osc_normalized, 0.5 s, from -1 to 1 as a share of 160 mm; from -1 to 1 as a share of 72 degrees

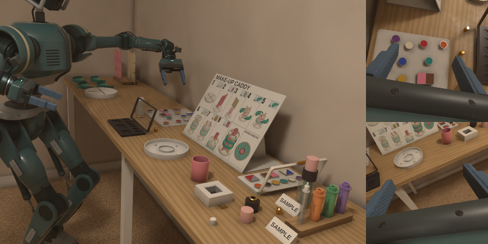R 385 -404 225, 83 44 -35, 47 -88 -1, 110. L 546 296 183, 42 -51 -75, -77 -64 0, 87. Base. Camera 1028 -1266 509, -25 92 -31, 96 28 7

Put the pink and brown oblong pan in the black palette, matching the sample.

[0.000, 0.000, 0.000, 0.000, 0.000, 0.000, -1.00, -0.232, 0.071, -0.526, 0.174, 0.158, 0.063, -0.16, 0.000, 0.000, 0.000]
